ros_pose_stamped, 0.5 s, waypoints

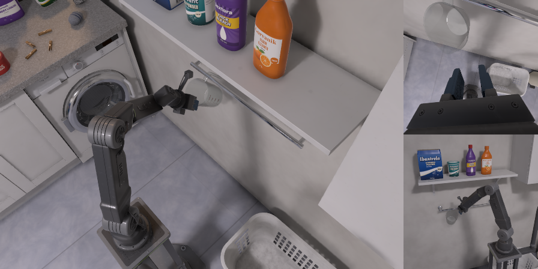R 458 202 1020, 56 7 -83, 39 -90 19, 31. Camera 14 -477 2027, 32 45 -83, 74 -67 -8
pose: {position: {x: 0.4585, y: 0.2025, z: 1.0197}, orientation: {x: 0.930, y: 0.220, z: 0.292, w: 0.034}}
gripper: {position: 0.0315}

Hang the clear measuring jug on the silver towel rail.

finished: true
